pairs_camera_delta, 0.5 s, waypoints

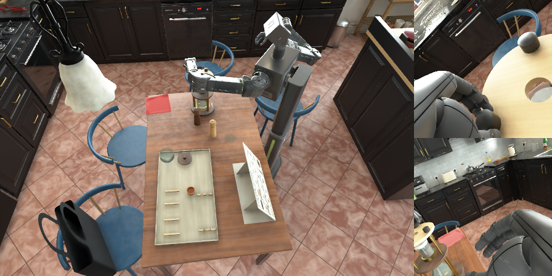R 382 -697 1811, -53 85 1, -79 -50 36, 27, tips 13 20 105, 18 59 106, 3 59 106, -11 60 102, -23 61 92. L -104 -442 1755, 0 60 80, 14 79 -59, 19, tips 14 -24 104, 20 -55 105, 5 -55 105, -8 -34 49, -18 -33 44. Base. Camera 1516, 0 -58 -81

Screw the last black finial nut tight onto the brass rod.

R: position x=-1 y=+0 z=+0 rotation rx=+0.0 ry=+0.0 rz=-0.1 thumb thumb_x=+0 thumb_y=+0 thumb_z=+0 ring ring_x=+0 ring_y=-1 ring_z=+0 little little_x=+0 little_y=+0 little_z=+0 | L: position x=-1 y=+1 z=+0 rotation rx=+0.6 ry=+31.8 rz=+43.4 grip=-16 thumb thumb_x=-1 thumb_y=-18 thumb_z=-6 index index_x=-1 index_y=+10 index_z=-3 middle middle_x=-1 middle_y=+9 middle_z=-4 ring ring_x=-1 ring_y=-2 ring_z=-1 little little_x=+0 little_y=-1 little_z=-1 | base forward=+0 left=+0 turn_left=+0.0
